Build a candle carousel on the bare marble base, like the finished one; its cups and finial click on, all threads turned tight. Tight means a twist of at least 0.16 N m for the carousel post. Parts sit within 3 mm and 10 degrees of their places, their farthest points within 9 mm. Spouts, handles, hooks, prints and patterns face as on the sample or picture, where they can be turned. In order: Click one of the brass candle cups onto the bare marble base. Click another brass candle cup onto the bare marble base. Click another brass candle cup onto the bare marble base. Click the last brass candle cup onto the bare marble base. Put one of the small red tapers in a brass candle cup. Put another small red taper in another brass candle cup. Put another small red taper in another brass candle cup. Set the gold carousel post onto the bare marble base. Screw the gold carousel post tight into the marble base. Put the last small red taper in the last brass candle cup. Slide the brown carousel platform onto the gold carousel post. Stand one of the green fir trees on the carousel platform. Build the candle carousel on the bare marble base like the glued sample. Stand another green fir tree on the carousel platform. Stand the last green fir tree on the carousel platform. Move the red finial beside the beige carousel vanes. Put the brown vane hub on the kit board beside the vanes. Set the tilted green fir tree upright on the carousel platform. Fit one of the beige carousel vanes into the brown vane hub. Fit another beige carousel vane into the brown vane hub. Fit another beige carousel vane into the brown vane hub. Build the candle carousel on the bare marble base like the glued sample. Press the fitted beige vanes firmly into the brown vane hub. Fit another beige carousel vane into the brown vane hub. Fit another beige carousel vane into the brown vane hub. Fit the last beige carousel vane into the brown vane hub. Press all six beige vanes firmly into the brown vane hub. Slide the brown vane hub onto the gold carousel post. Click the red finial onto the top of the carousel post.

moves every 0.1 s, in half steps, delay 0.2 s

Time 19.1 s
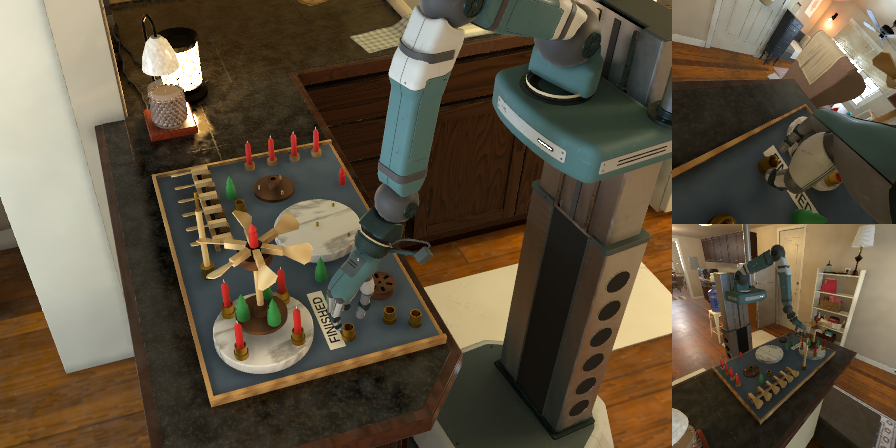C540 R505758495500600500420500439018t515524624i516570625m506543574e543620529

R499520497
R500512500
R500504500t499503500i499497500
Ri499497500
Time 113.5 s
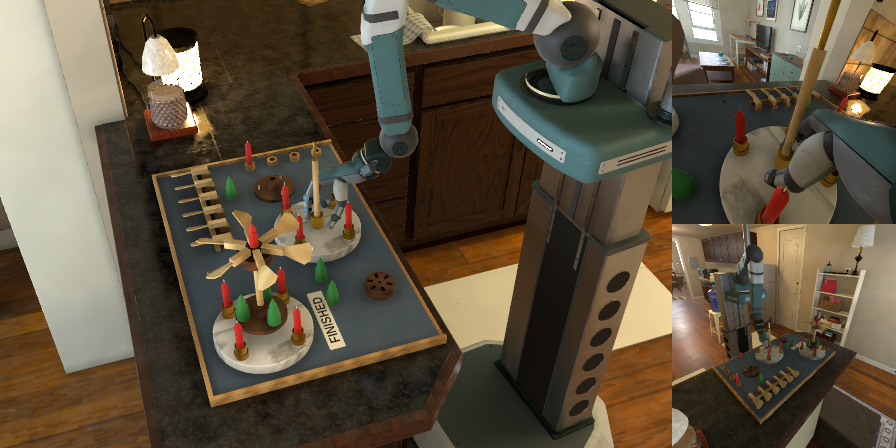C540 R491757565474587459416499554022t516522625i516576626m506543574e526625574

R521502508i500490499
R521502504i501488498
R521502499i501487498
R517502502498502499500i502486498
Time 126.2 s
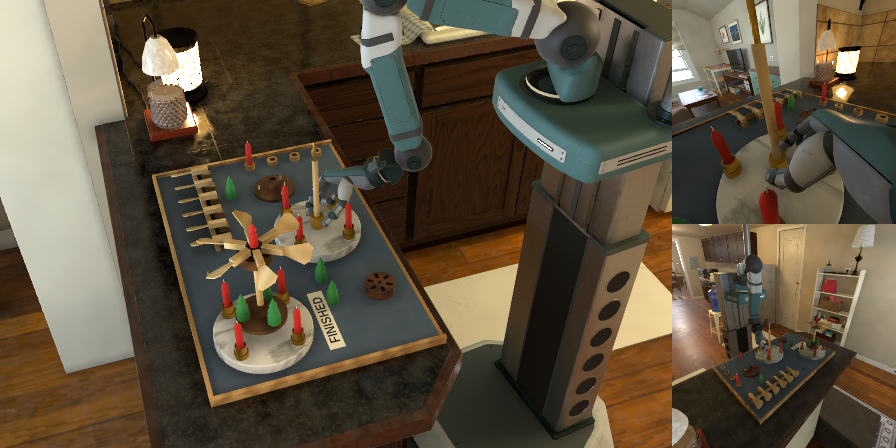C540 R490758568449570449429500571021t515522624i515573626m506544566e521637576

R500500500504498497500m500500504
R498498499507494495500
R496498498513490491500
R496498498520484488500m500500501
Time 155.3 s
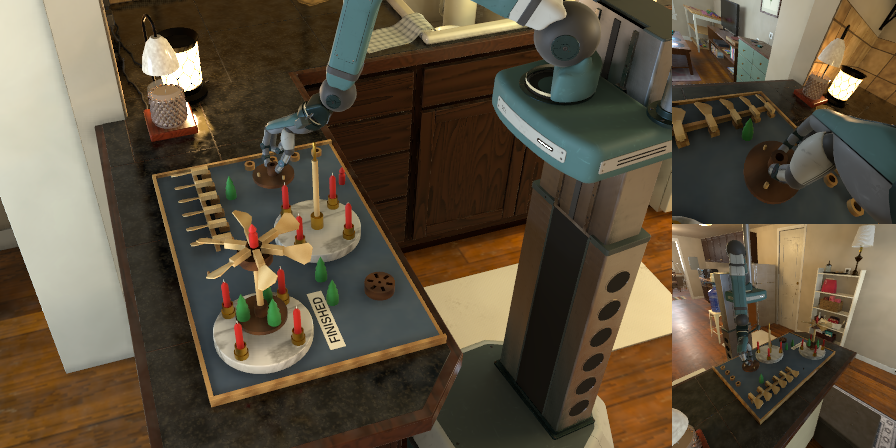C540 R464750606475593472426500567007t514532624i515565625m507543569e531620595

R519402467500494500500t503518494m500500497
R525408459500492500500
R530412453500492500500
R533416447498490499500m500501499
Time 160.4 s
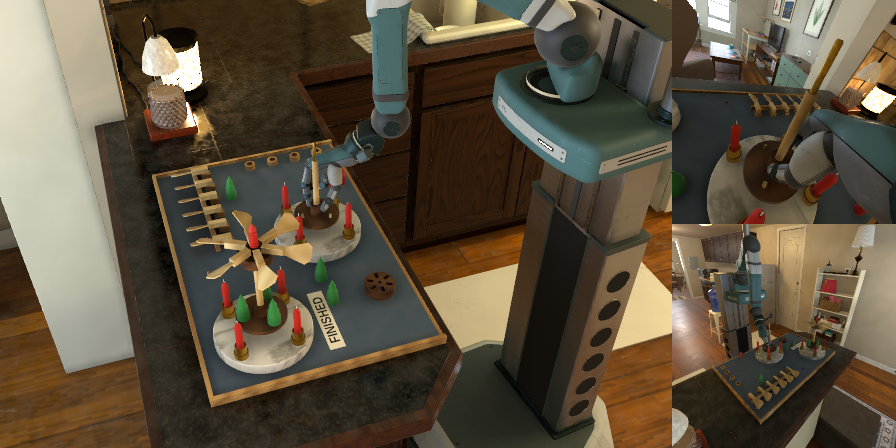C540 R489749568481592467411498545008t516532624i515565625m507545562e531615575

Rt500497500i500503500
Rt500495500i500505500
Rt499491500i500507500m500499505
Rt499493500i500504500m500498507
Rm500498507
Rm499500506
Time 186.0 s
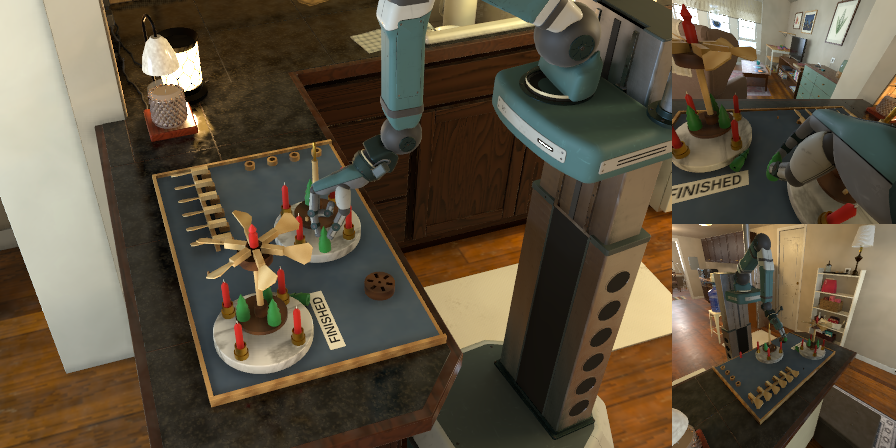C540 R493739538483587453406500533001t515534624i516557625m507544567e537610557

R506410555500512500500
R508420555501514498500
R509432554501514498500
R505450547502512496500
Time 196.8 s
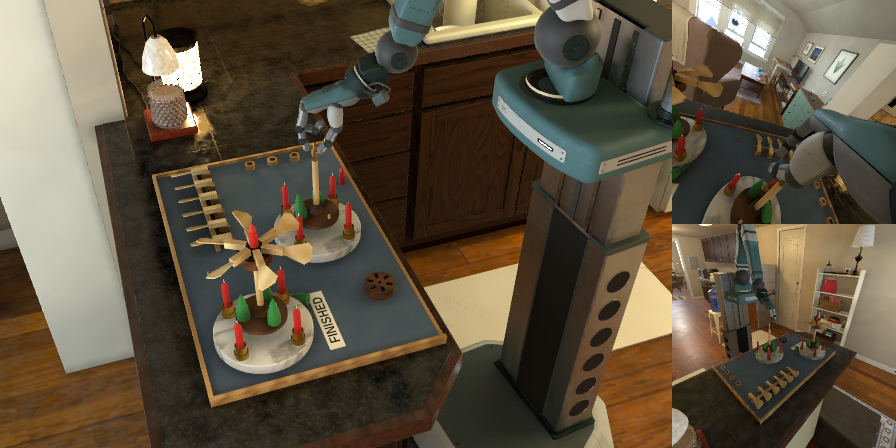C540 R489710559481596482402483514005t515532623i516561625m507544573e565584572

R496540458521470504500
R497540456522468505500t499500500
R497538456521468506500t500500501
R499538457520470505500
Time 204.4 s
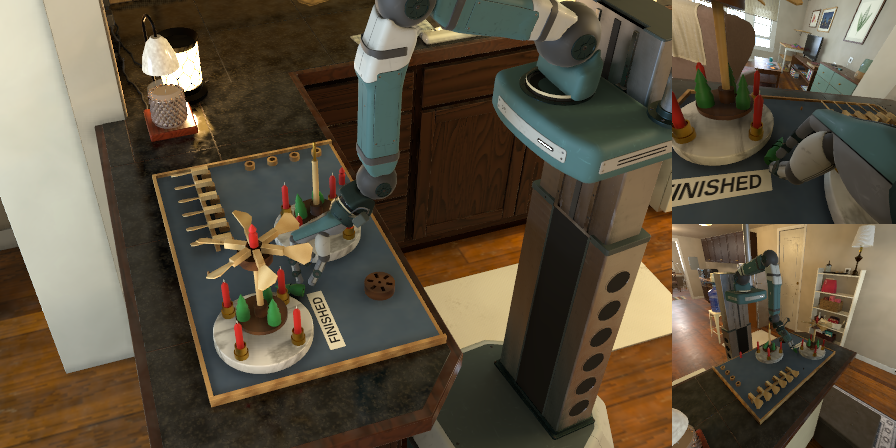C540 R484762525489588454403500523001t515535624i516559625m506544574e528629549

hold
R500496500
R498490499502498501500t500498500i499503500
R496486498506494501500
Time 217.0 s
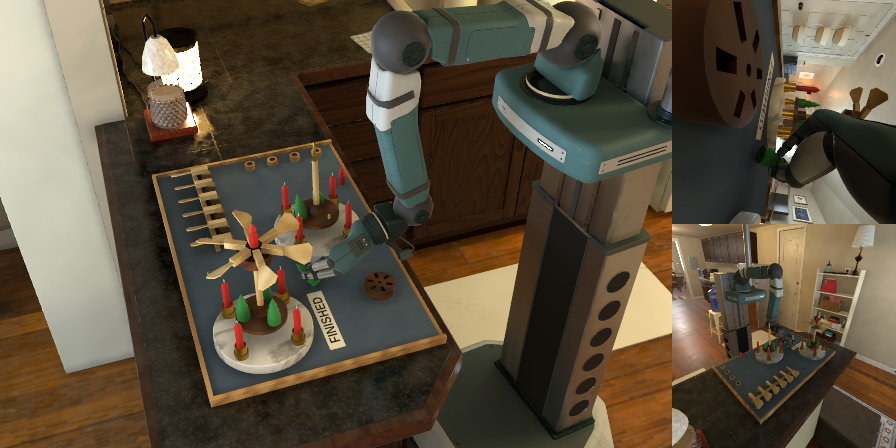C540 R486761529421557521461480410006t515532624i516561625m507544564e526645541

R508502497500498500500
R512502495
R513502496500498500500
R513502496500498500500t503506499i501494499
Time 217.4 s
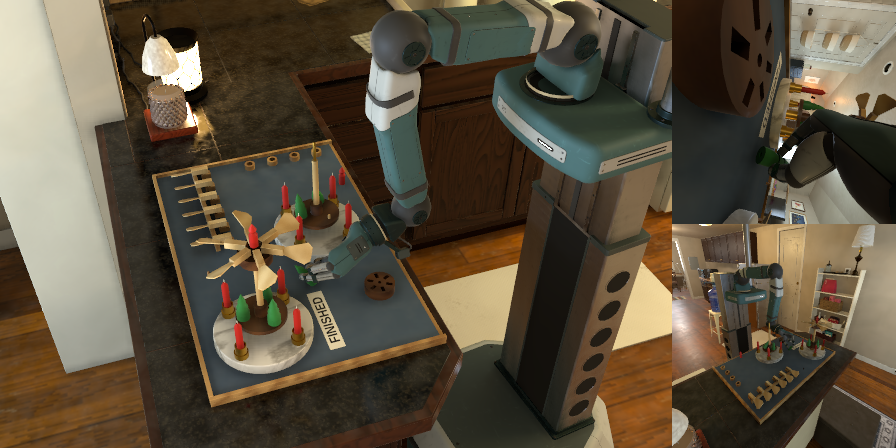C540 R486761529420556522463484408006t515532624i516561625m507544564e526646541

R513502496500498500500
R513502497496500498500
R510502498492502498500
R506502501484506496500
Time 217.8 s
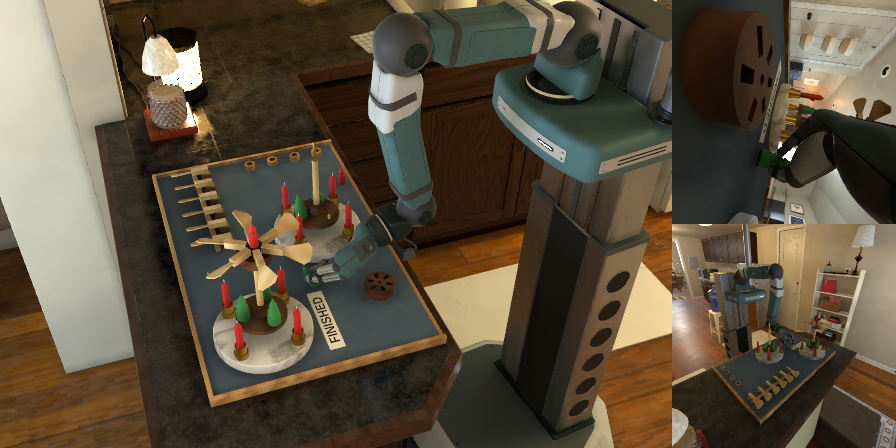C540 R488761528419555521465484408005t515533624i516561625m507544564e527646539

R503502504479510494500
R502502505475512492500
R502502505474512494500
R501502503480508495500
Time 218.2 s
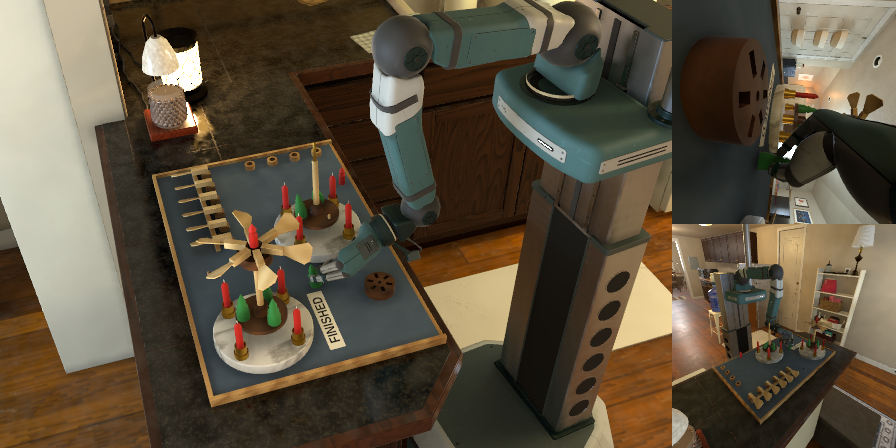C540 R490762528422560518461475411005t516533624i516561626m507544564e527647539

R499502502487506498500
R499500502494502499500
hold
hold
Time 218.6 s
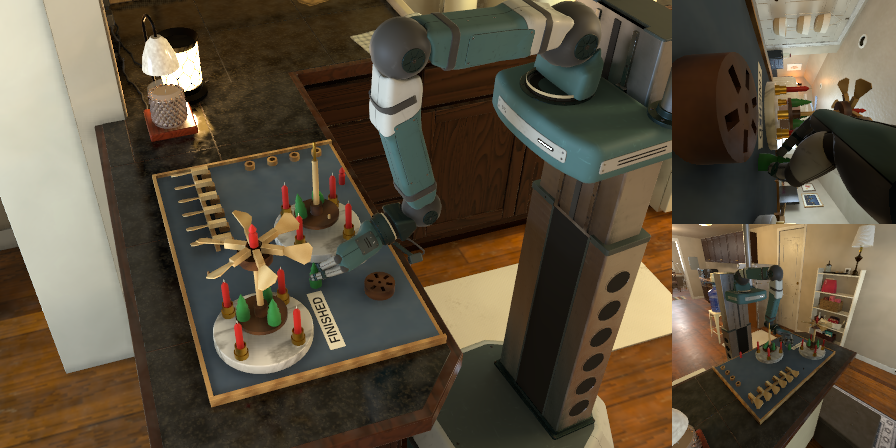C540 R491762528425565514455465418005t516533624i516561626m507544564e526648540

Rt500503499i500496499m500500501
Rm500500502
Rm500500503
hold
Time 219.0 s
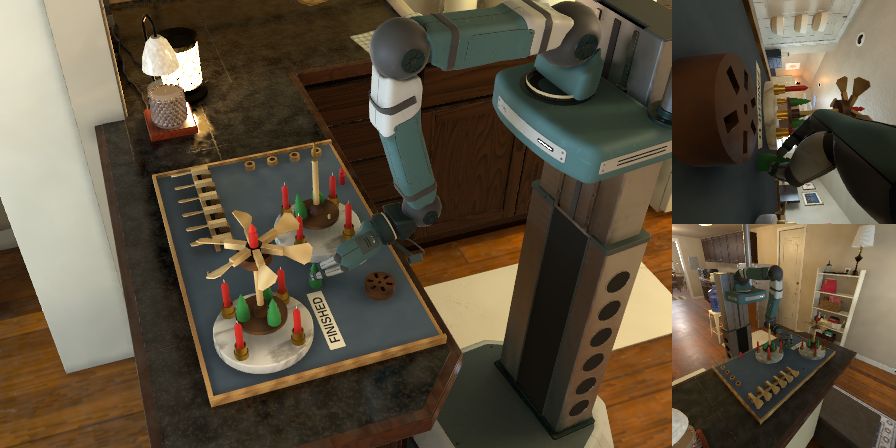C540 R491762529425565513454464419005t516533624i516561626m507544564e526648540

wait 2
Rt500501500i500498500
Rt500501500i500499500
Rt500498500i500502500
Rt500496500i500504500
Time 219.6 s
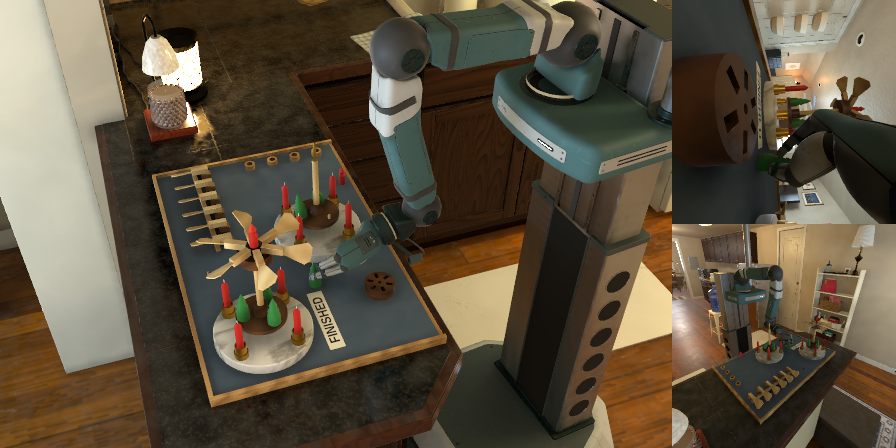C540 R491762529425565513454464419006t516532624i515562626m507544567e526648540

Rt500490500i500510499m500500502
Rm500499503
Ri500505500m500499504
Ri500501500m499500505
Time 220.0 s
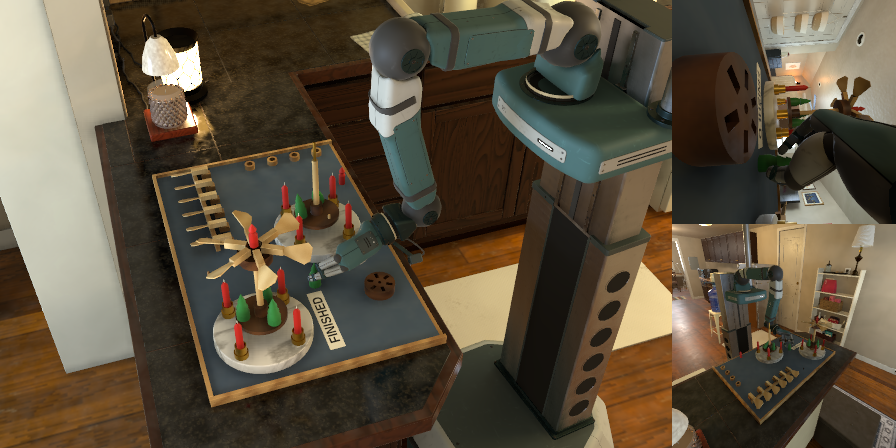C540 R491762529425565513454464419015t516526624i515569625m507544568e526648540

hold
hold
Rm500500501
hold
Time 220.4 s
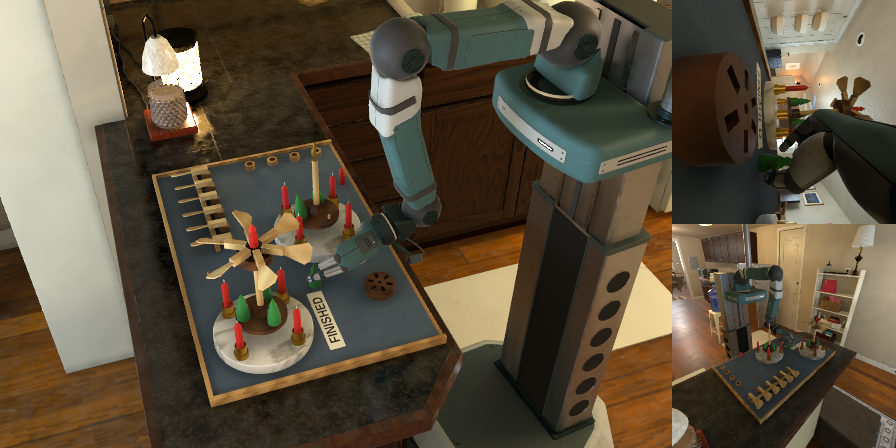C540 R491762529425565513454464419020t516522624i515572625m506544574e526648540

R499498502
R499492502
R500478500499500497500
R500460500498502495500
R497456501496504489500t500503500i500498500
R495464502495506479500t500507499i500494499m500500498
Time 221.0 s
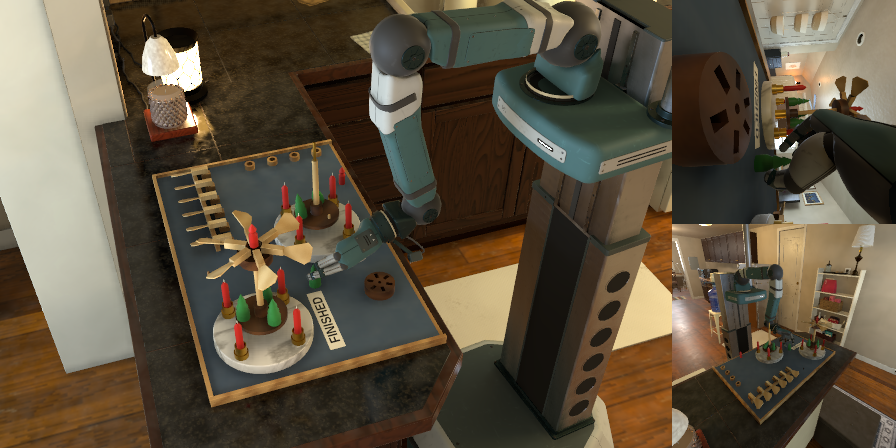C540 R490760529426566513454464419020t516522624i515572625m506544574e526646541

R493474501495510470500t500502500i500498500m500500501
R493482501492512467500t500499500i500501500m500500501
R495488502492512467500i500501501
R493490501492514467500
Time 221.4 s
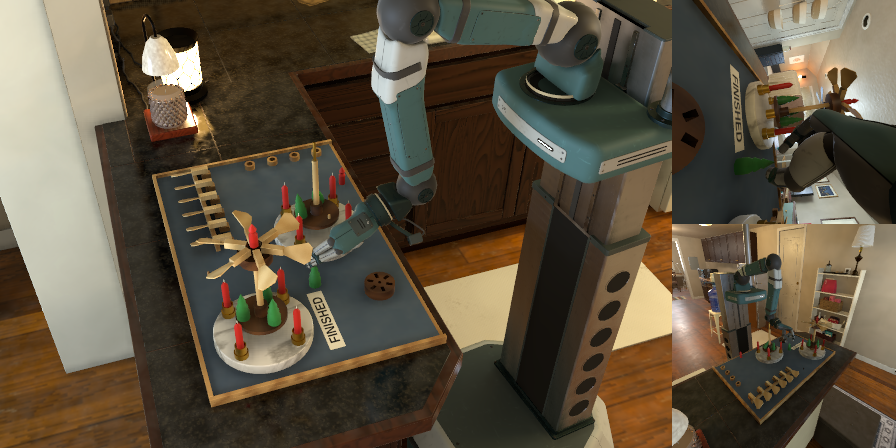C540 R490753529436576514446469422014t516526624i515568625m506543573e530631543

R493488501493514465500t500502500i500498500
R494488499495516466500t500501500i500499499
R494490499494516468500
R493490501496518469500i499500500
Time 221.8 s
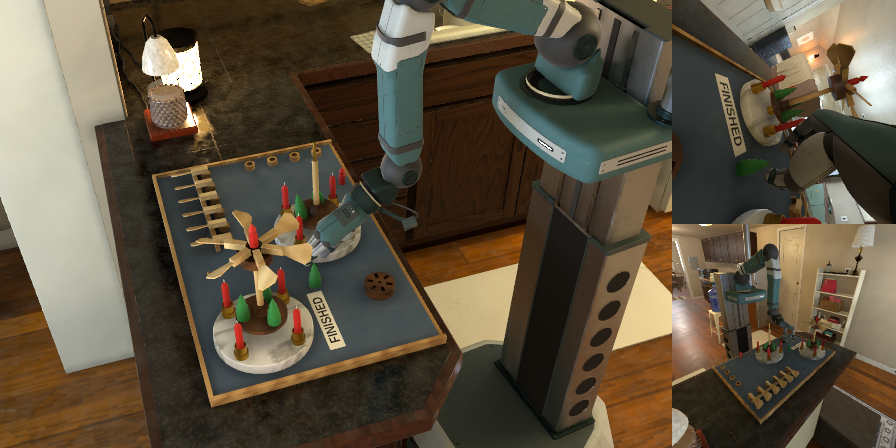C540 R490751529458590515431480430017t516524624i516569626m506543574e534620546

R493494501496516471500t500502500i500499500
R495500502496514476500t500506499i500495499m500500497
R495506502497510483500t499501500i500499500m500500499
R497508501t500504499i500496499m500500498
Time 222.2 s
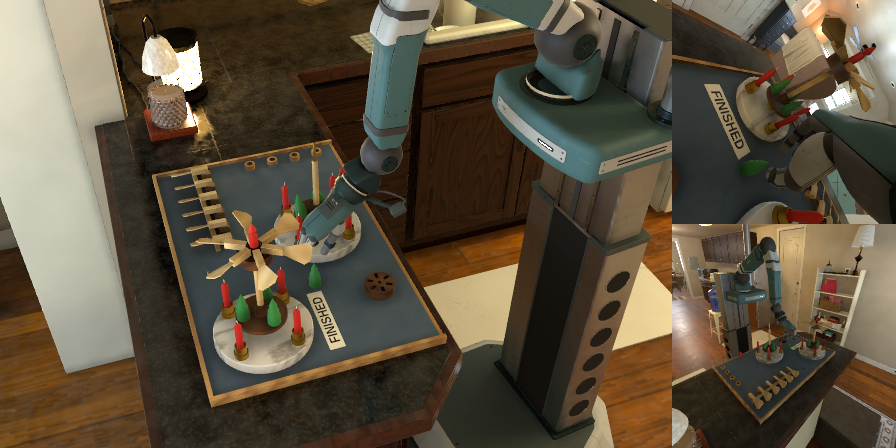C540 R489749529482597515420494440015t516525624i515569625m506544574e537613548

R500508500499502497500t500497501i500502501m500500502
hold
hold
hold
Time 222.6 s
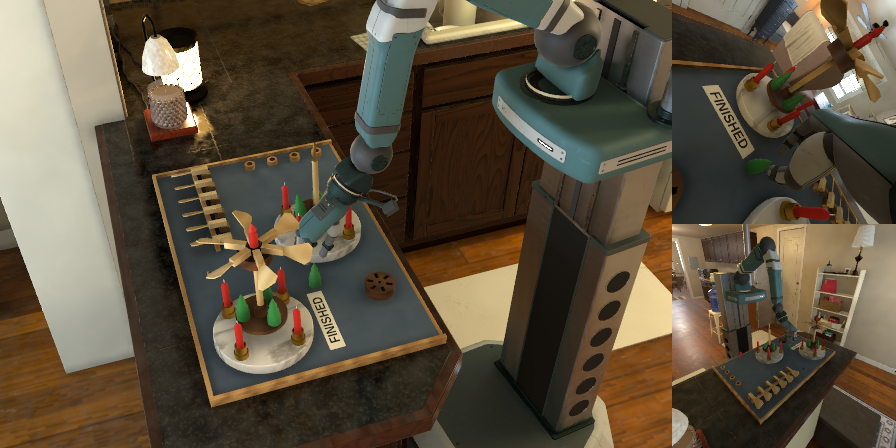C540 R489751529490598514417500444011t515529624i516566625m506543572e537613549

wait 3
R499504502
R499510502
R497520501
R497528501
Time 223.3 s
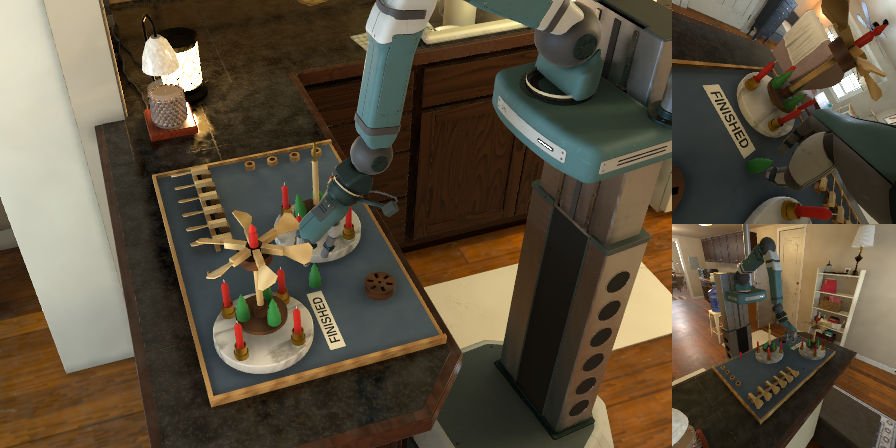C540 R489751529490598514417500444015t515526625i516568626m506543574e537614549

R497530501
R500528500t500506500i500495500
R500518500
R500510500t500506500i500494500
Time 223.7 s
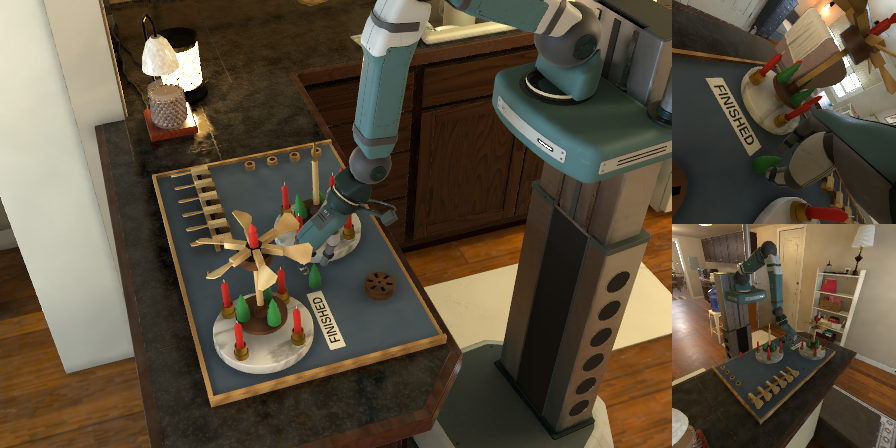C540 R488757529490598514417500444014t515526625i516568626m506543574e534618548

Rt500505500i500494500
Rt499505500i500494500
Rt499505500i500494500
Rt500504499i500496499
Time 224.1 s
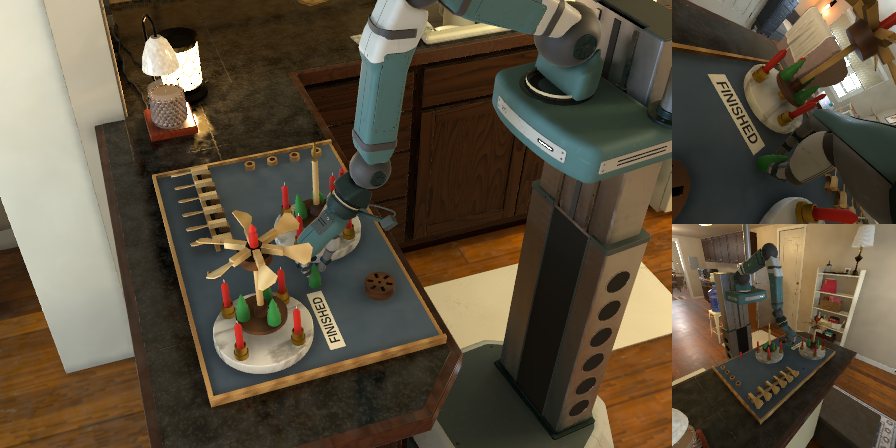C540 R488759529490598514417500444004t516533625i516561626m506543574e533621547

Rt502509496i502490496m500500498
Rt502515494i503485494m500500497
R499494502t502516494i503485494m500500497
R501488503i502485494m500500497
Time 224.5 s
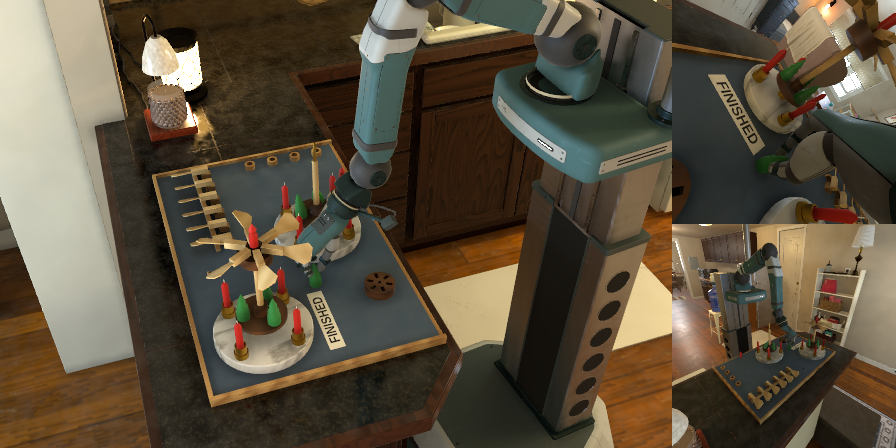C540 R489759529490598514417500444001t515534624i516558626m506544573e533621547

R502476510500502500500m500500497
R504464520500504500500m500500497
R507450535501506498500t502516495m500500497
R509438549501510498500
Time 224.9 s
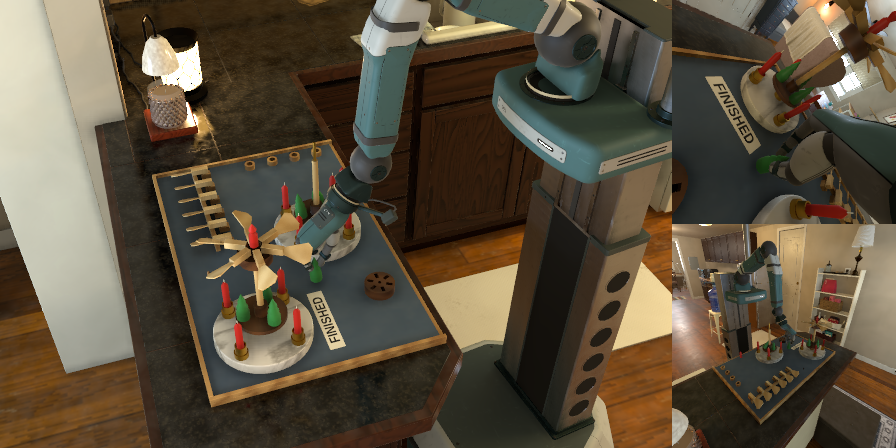C540 R489755530490598514417500445001t515535624i516558625m506544569e534618548

R512434562500512500500m500500497
R512438569500514500500
R515452577500518500500m500500497
R515470581500518500500
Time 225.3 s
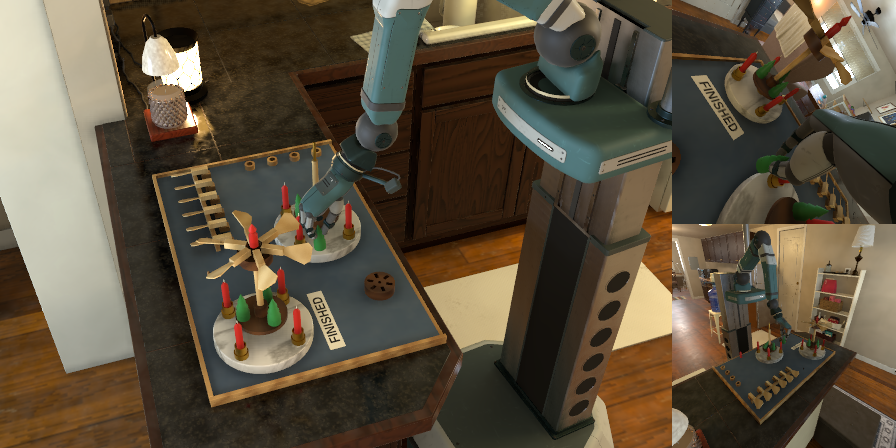C540 R491742541491598515413500451001t515535624i516558625m506544566e540606555

R512488575501516498500
R509500563501514498500m500501498
R506508546500510500500
R505514530500506500500
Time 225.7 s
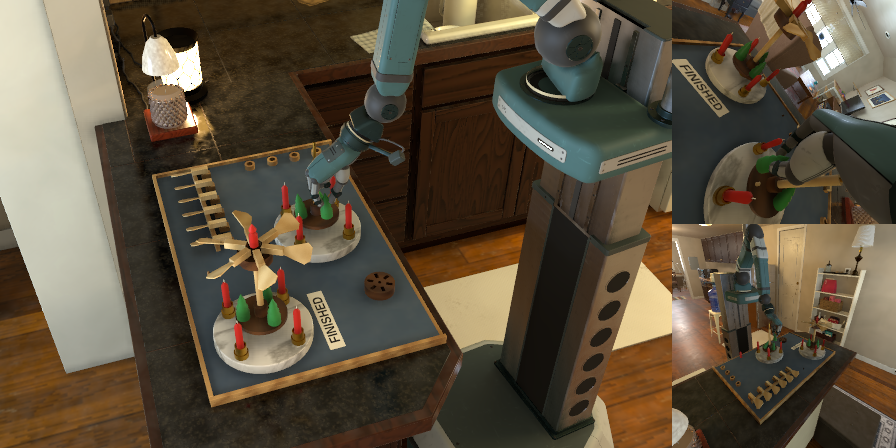C540 R494737556494598516407500463001t515535624i516558625m507544564e544599564

R503514517500504500500
R500510509
R498506504
R500502500
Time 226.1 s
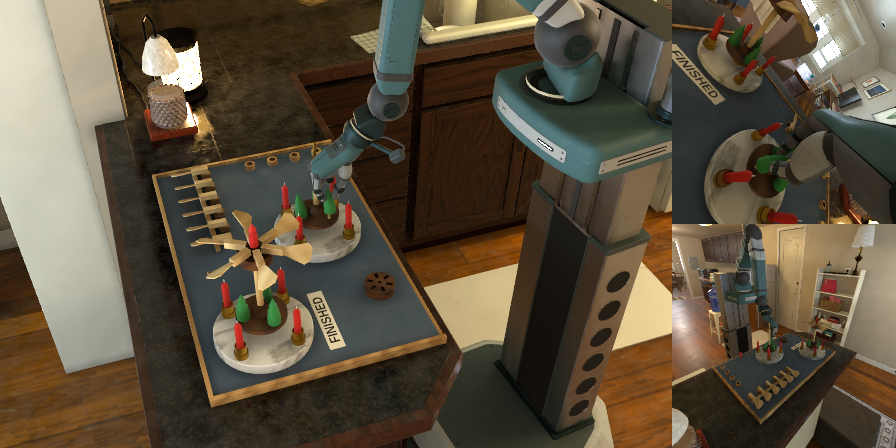C540 R495740562495598516405500467001t515535624i516558625m507545563e543601568

R500500500
hold
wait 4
R501504498501498507500t503517494i503484494
R502506496501498512500
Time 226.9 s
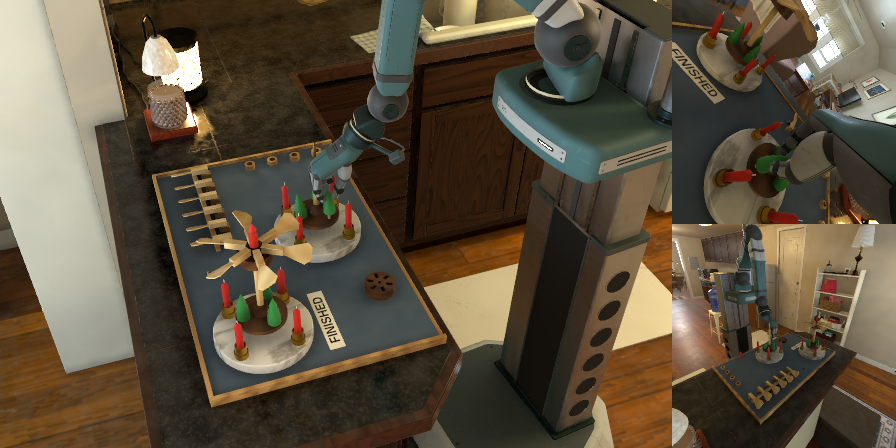C540 R495740562494598517406500467001t515535624i516558625m507545562e542601568

R501506498500498509500
R500506500
R502508501
R500510500
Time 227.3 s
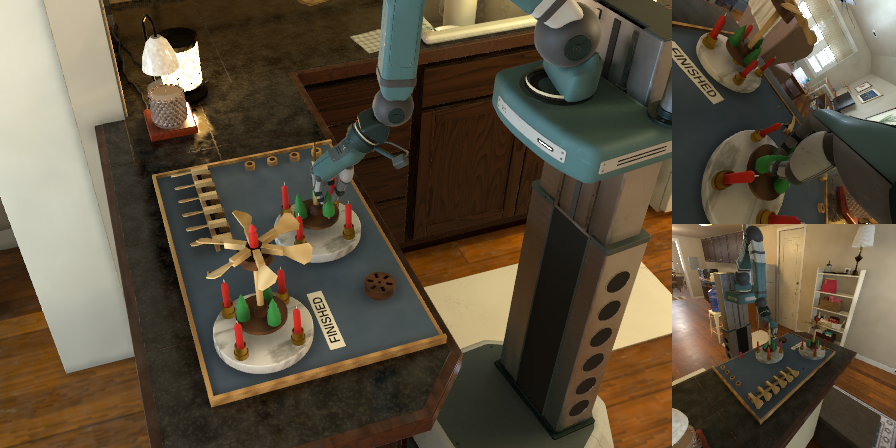C540 R495741561489598517406495466001t516535624i516558625m507545562e540603567

R500512500
R500514500
R500516500
R502516501
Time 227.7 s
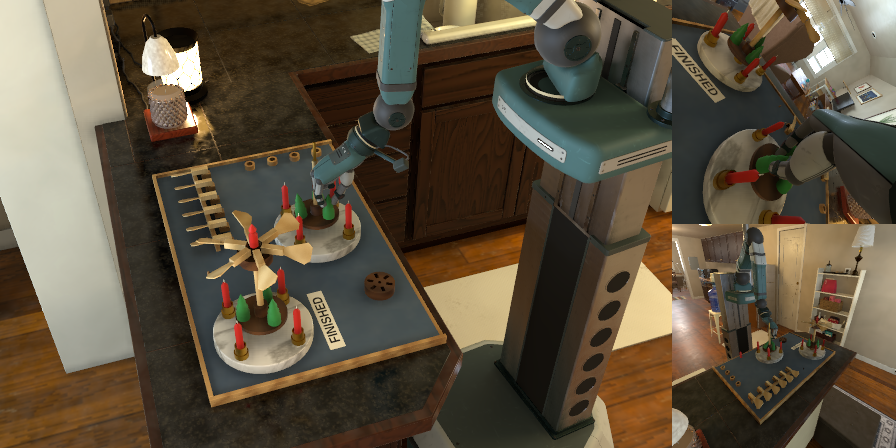C540 R495743561488598517406495466001t516535624i516558625m507545562e539605567

R500512500
R500508500
hold
hold
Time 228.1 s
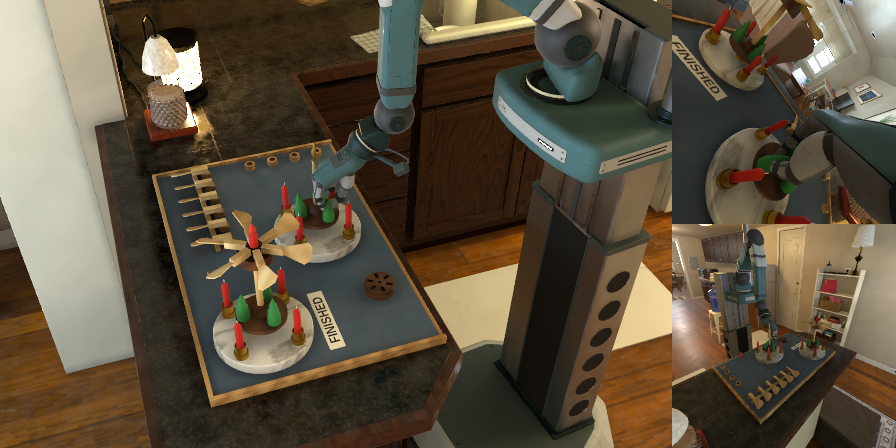C540 R495745561488598517406494466001t515535624i516558625m507545562e537607567

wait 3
Rt502508497i501492497
R499506502t499500500i500499500
Rt500498500i500502500
Rt500496500i500504500
Rt500493500i499507500m500500502
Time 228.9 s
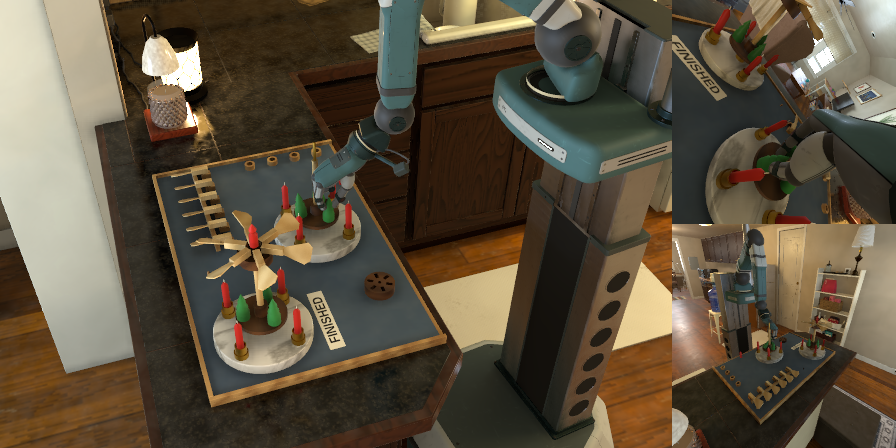C540 R495745561488598517406494466003t515534624i516559626m507545562e537607567

R499500502t500493500i499507500m500497504
R500494500t500495500m500500505
R500484500t500499500i499501500m500498506
R500462500m500500507
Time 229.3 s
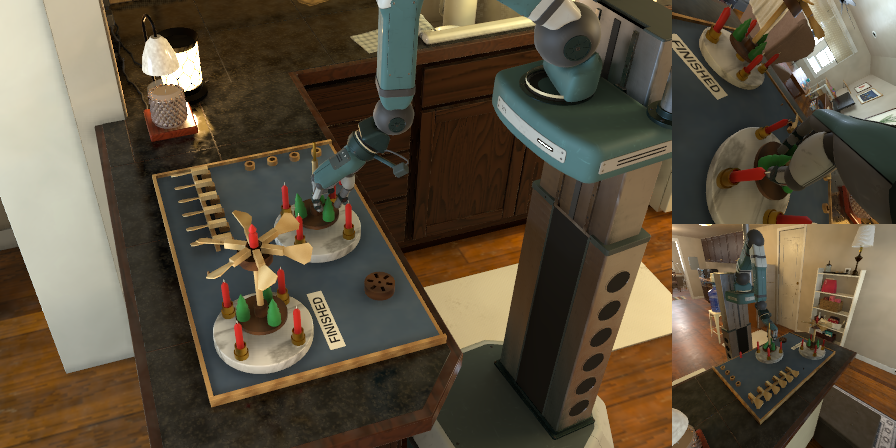C540 R495745561489598517406495466013t515527624i515567626m507543565e537607567

R500438500i500499500
R500416500
R500402500m500501502
R502398501
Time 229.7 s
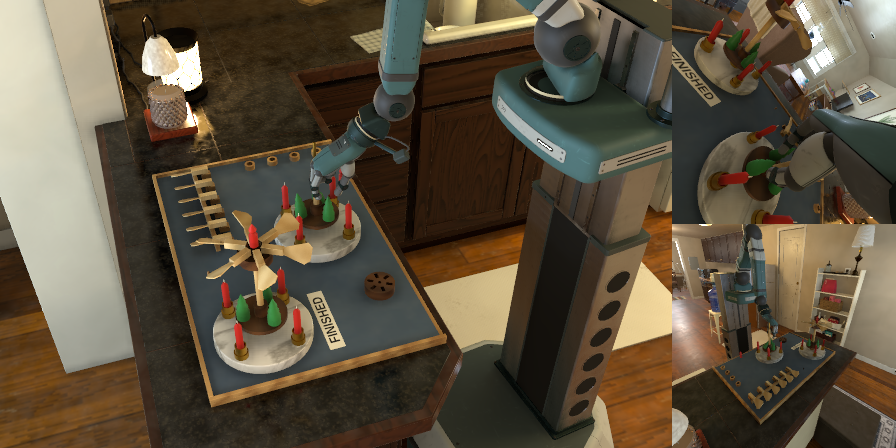C540 R495735561488598517406495466013t515526624i515567626m507543573e543600568

R499400502
R500412504498502499500
R499428506498506499500
R500452518494512499500
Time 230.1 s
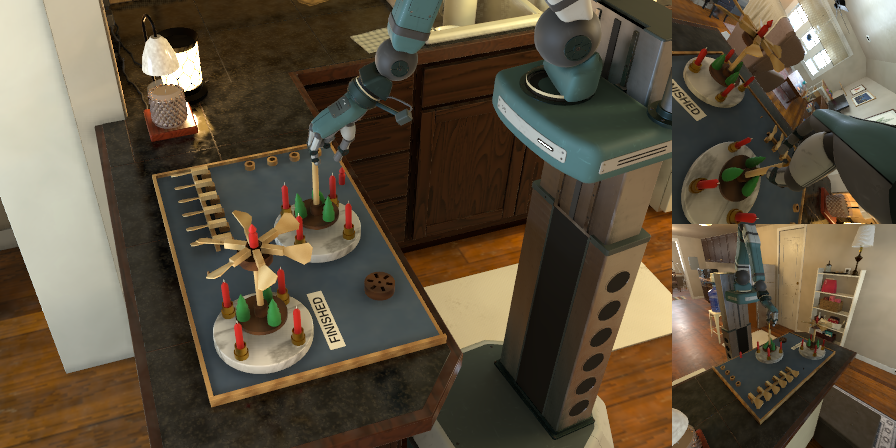C540 R495714561488598517406494466014t515527624i515567626m507544574e563585570

R501474530492518498500
R504498542487524498500
R504512549485530499500
R507522553485532499500
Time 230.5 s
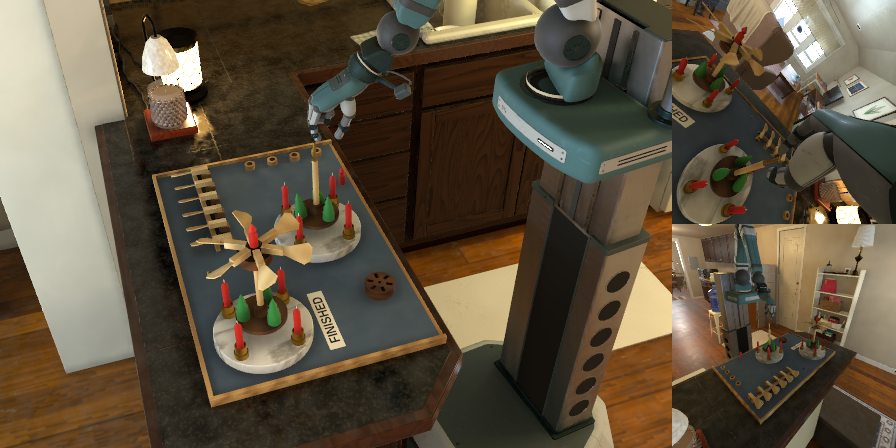C540 R496705566490599513403494476014t515527624i515567626m507544574e574580572

R508526555485534499500
R505530556484534501500
R505532556486534502500
R508534555486532502500
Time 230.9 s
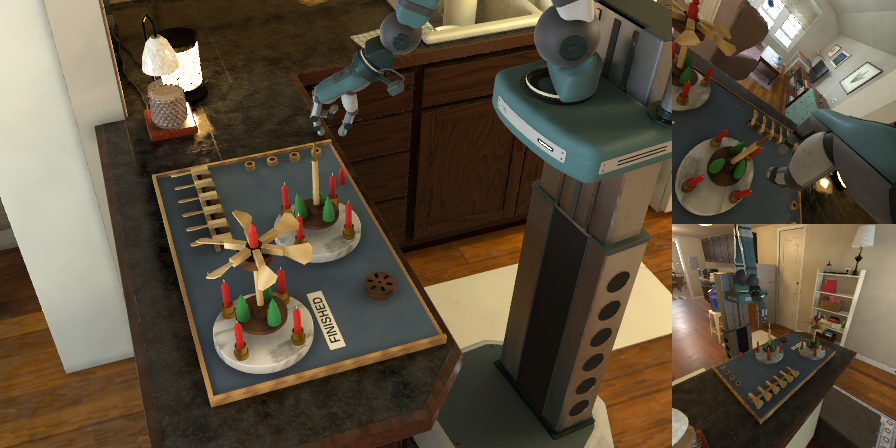C540 R498710576493600503400493501014t515527624i515567626m507544574e572581575

R508536555486534502500
R510540556486534502500
R508544555486534502500
R508550555485534504500
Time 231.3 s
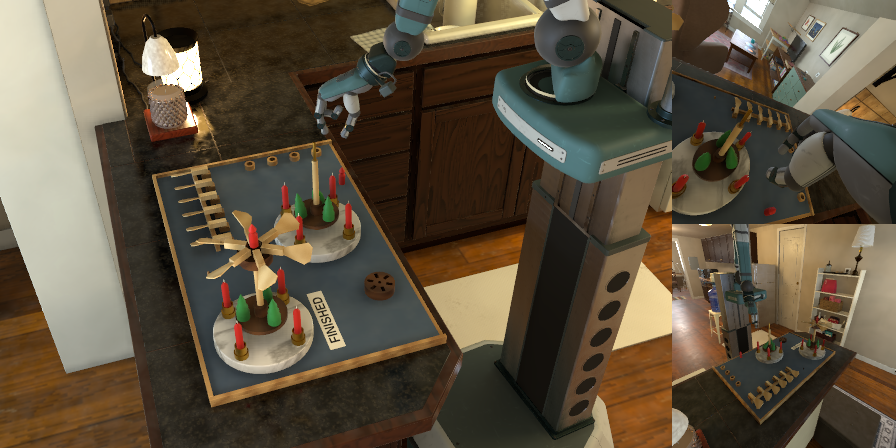C540 R499717586491599493404493527014t515527624i515567626m507544574e564584580

R508554555487534504500
R510556556487532504500
R510560556487532504500
R510564556486534506500
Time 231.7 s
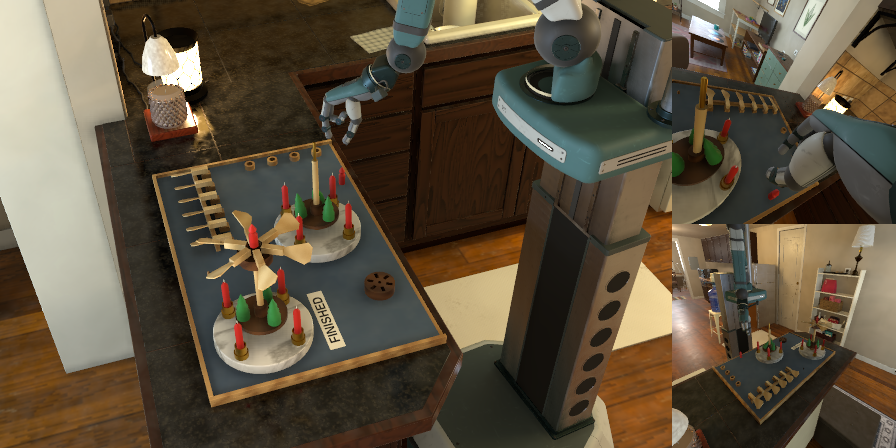C540 R500728597486598485414495550014t515527624i515567626m507544574e554591588

R511566555486532506500
R508568547488528505500
R509570536491522504500
R506564523495512502500
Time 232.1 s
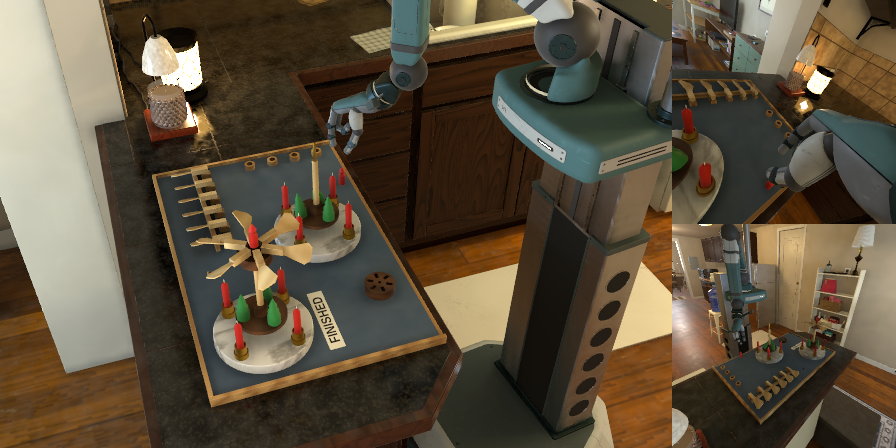C540 R502742608478595479428499570014t515527624i515567626m507544574e544604598

R503550513
R502532505500502500500
R502516501
hold
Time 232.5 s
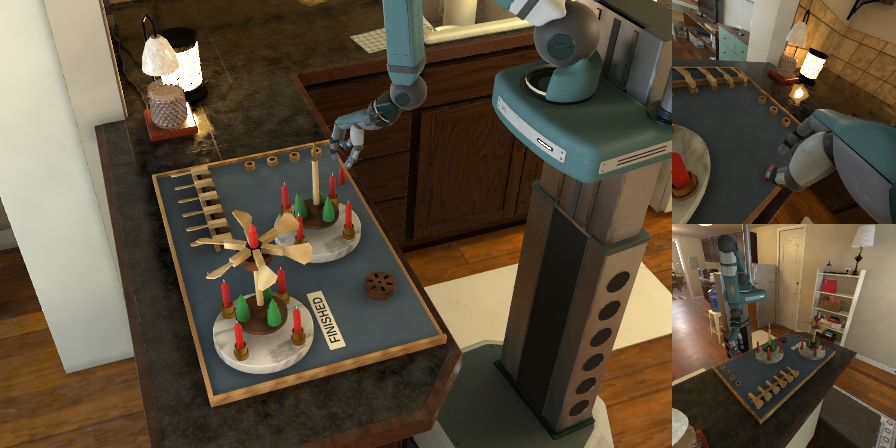C540 R503754612475594477434501575014t515527624i515567626m507544574e536617605

hold
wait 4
R500506500
R500512500
R500520500
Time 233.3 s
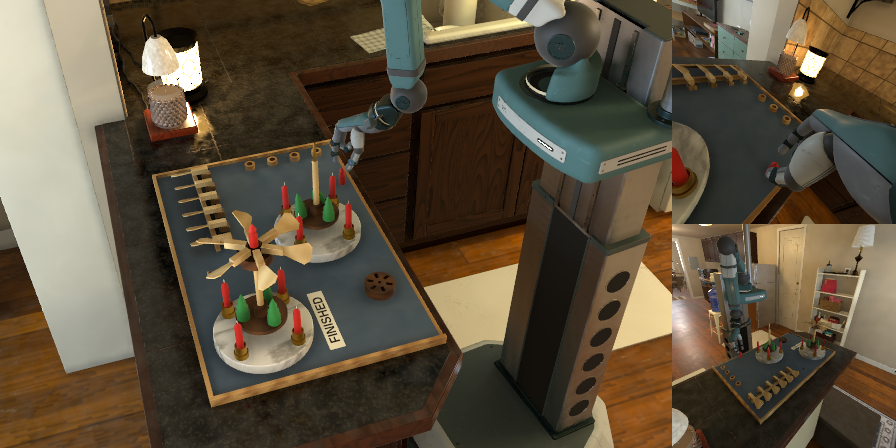C540 R503755612474594477434500575014t515527624i515567626m507544574e535619605

R502528501
R502532501
R499528502502500501500t500505500i500494500
R500520500
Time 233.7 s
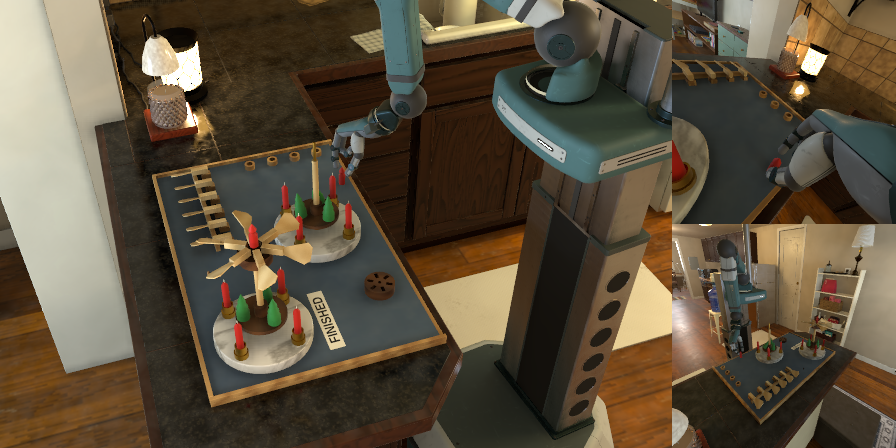C540 R503759612475594477434501575014t515527624i515567626m507544574e533623606

R502510501i500494500
R500504500t500504500i501493500
Rt500504500i501494500
R500500500t500502500i501496499
